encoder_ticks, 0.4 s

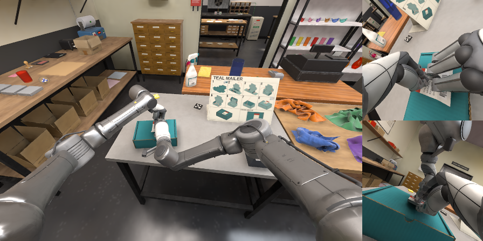R joints 70 13 -107 83 -19 -76 131, 669 160 107, 66 26 -71, 72 8 69, 20, tips 15 30 135, 25 67 135, 6 66 135, -11 67 131. L joints 50 33 -40 82 56 -74 -1, 733 166 89, -13 12 -98, -72 68 17, 0, tips 17 -42 135, 24 -49 134, 6 -51 134, -11 -55 131. Torso joints 810. Base. Head 3 42. Camera 138 5 665, 74 4 -68, 5 -100 0
2845,2201,835,2997,1829,1185,3534,20,15,30,135,25,67,135,6,66,135,-11,67,131,2612,2420,1589,2983,2688,1208,2041,0,17,-42,135,24,-49,134,6,-51,134,-11,-55,131,810,0,0,2048,2081,2531

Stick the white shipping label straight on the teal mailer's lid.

2832,2212,842,3070,1820,1128,3504,19,15,32,134,25,67,135,6,66,135,-11,67,132,2599,2417,1583,2972,2681,1224,2032,0,19,-61,127,23,-45,132,7,-50,133,-11,-55,131,809,0,0,2048,2081,2531
